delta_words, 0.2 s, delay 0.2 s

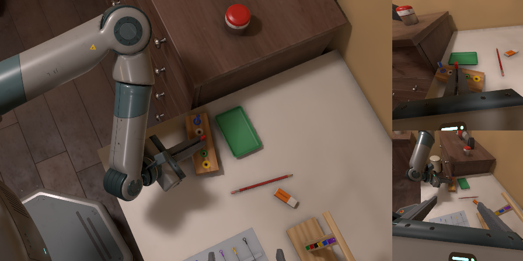R 175 1057 61, -4 65 76, 100 1 5, 128. L 94 1273 366, 69 50 52, 60 0 -80, 5. Camera 1323, 7 95 30, 100 -7 0

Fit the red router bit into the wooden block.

R right 0 tipaway 0 L down 4 tipaway 0 close 5
